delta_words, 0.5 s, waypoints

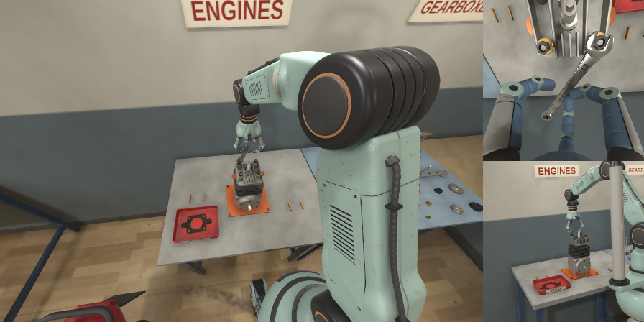R 32 487 473, 5 100 -1, -88 5 48, 20, tips 0 -23 139, 6 15 135, -6 14 135. Base. Head -8 50. Camera 743, 0 77 64, 100 0 0

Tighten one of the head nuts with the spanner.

R right 20 down 1 near 14 cw 11 close 15t500500499i497488496m503488495 B500500500
